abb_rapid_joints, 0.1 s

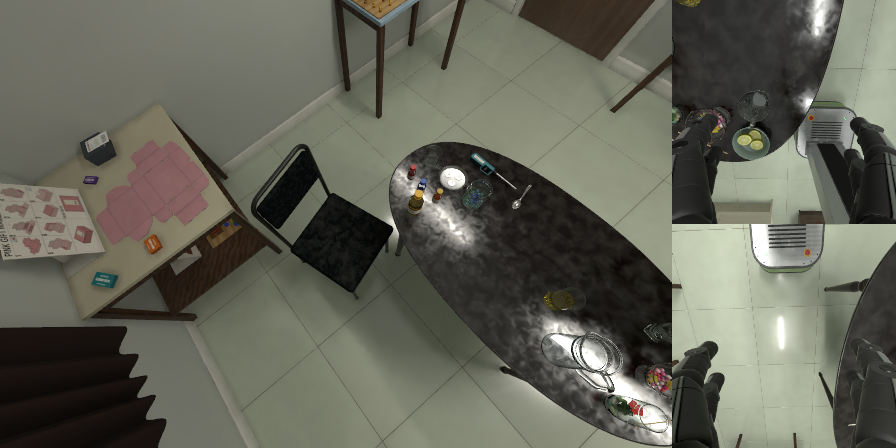R joints -24 -16 96 38 106 163 40, 454 -26 292, 0 0 -100, 0 100 0, 126, tips 18 -74 147, 18 74 147, -18 74 147, -18 -74 147. L joints 23 -36 95 56 65 -154 132, 403 340 239, 0 0 -100, 0 -100 0, 126, tips 18 74 147, 18 -74 147, -18 -74 147, -18 74 147. Torso joints 780. Base. Camera 972 1137 1092, 34 -12 -93, -61 -78 -13
T_ROB_R: MoveAbsJ [-23.7,-15.7,95.7,38.0,106.3,163.4,40.0], vmax, fine, tool0;
T_ROB_R: g_MoveTo 126.1;
T_ROB_R: Set_thumb [18.4,-73.8,146.7];
T_ROB_R: Set_index [18.4,73.7,146.7];
T_ROB_R: Set_middle [-18.4,73.7,146.7];
T_ROB_R: Set_ring [-18.4,-73.6,146.7];
T_ROB_L: MoveAbsJ [22.8,-36.3,95.1,56.2,65.0,-153.8,132.2], vmax, fine, tool0;
T_ROB_L: g_MoveTo 126.1;
T_ROB_L: Set_thumb [18.4,74.0,146.6];
T_ROB_L: Set_index [18.4,-74.1,146.5];
T_ROB_L: Set_middle [-18.4,-74.1,146.5];
T_ROB_L: Set_ring [-18.4,74.1,146.5];
Set_torso [780.0];
Set_base [0.0,0.0,0.0];

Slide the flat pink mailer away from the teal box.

T_ROB_R: MoveAbsJ [-23.8,-15.5,95.6,37.9,106.3,163.4,40.0], vmax, fine, tool0;
T_ROB_L: MoveAbsJ [22.8,-36.1,95.1,56.1,65.0,-153.8,132.2], vmax, fine, tool0;
Set_base [36.0,-33.2,0.1];
